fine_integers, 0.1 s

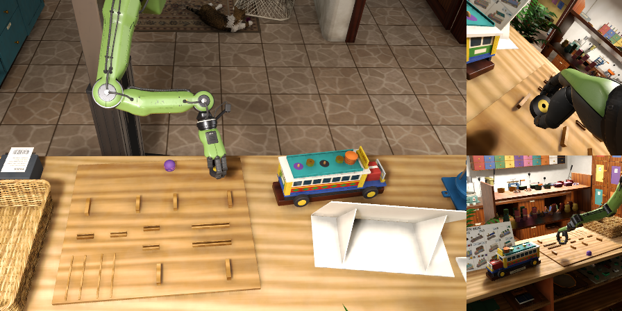R 383 -480 121, 4 -11 -99, 38 -92 11, 44, tips 15 17 124, 24 75 125, 6 76 125, -11 43 56. Base. Camera 475 -1438 1172, -3 70 -72, 99 9 4
38301,-48049,12132,29710,5927,293,4371,1473,1699,12435,2383,7522,12545,628,7618,12542,-1071,4288,5567,0,0,0

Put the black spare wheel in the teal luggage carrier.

42166,-49739,15310,30330,3216,-91,2917,1597,2810,12289,2286,7024,12474,608,7054,12423,-1074,4290,5559,-10,0,1
